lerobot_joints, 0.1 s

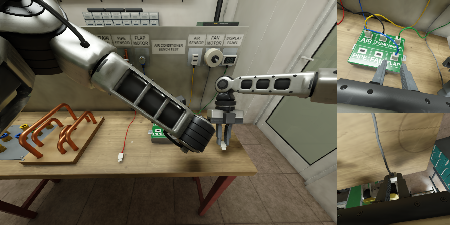R joints 103 40 -117 88 124 -95 45, 387 -217 936, -53 3 -85, -6 -100 0, 17. L joints 116 -6 -117 111 -118 74 -55, 424 -64 966, 71 -1 -71, -2 -100 0, 32. Torso joints 399. Base. Head -2 38. Camera 126 -3 1285, 79 -3 -62, -4 -100 0
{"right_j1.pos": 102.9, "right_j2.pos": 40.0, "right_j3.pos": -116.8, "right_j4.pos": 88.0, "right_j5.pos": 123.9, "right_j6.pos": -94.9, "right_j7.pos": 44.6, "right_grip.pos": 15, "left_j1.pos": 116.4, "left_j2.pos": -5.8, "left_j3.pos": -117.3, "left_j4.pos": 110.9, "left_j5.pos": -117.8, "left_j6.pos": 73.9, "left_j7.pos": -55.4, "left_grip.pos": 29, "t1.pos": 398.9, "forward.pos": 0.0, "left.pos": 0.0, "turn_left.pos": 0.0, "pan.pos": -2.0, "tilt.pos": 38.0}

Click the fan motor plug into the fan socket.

{"right_j1.pos": 107.6, "right_j2.pos": 41.6, "right_j3.pos": -115.7, "right_j4.pos": 95.8, "right_j5.pos": 120.8, "right_j6.pos": -89.8, "right_j7.pos": 50.4, "right_grip.pos": 0, "left_j1.pos": 117.4, "left_j2.pos": 0.6, "left_j3.pos": -113.5, "left_j4.pos": 112.5, "left_j5.pos": -108.0, "left_j6.pos": 71.4, "left_j7.pos": -63.5, "left_grip.pos": 30, "t1.pos": 399.6, "forward.pos": 0.0, "left.pos": 0.0, "turn_left.pos": 0.0, "pan.pos": -2.1, "tilt.pos": 38.1}
